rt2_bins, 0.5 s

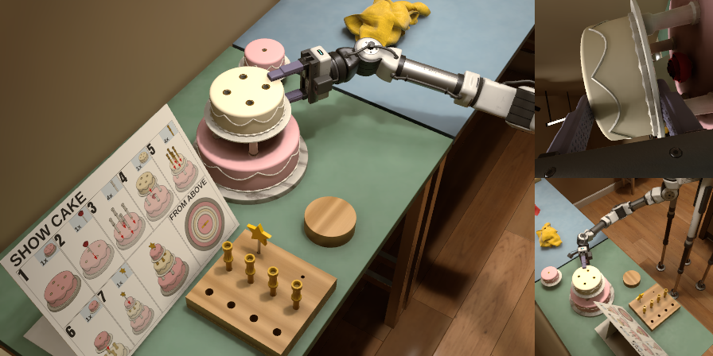R 846 332 175, 11 99 0, 0 0 -100, 62. Base. Camera -121 974 1199, 56 -36 -75, -55 -84 -1

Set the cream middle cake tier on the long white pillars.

0 128 128 126 127 128 128 79 128 128 128
